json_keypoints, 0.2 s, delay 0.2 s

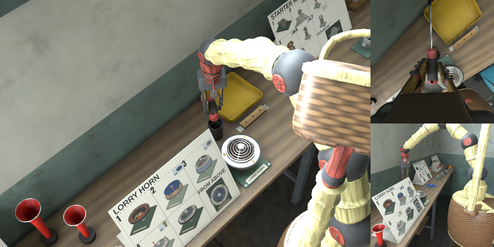R 654 154 198, 1 1 -100, -26 -97 -1, 32. Base. Camera -312 505 1552, 56 -14 -82, -34 -94 -7
{"arm": {"points": [653.0, 152.8, 317.7, 660.6, 179.2, 198.1, 647.3, 129.1, 197.4]}, "base": [0.0, 0.0, 0.000]}

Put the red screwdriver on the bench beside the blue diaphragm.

{"arm": {"points": [628.3, 42.2, 285.5, 629.5, 52.4, 165.5, 627.7, 32.1, 165.4]}, "base": [-0.1, -0.2, 0.000]}
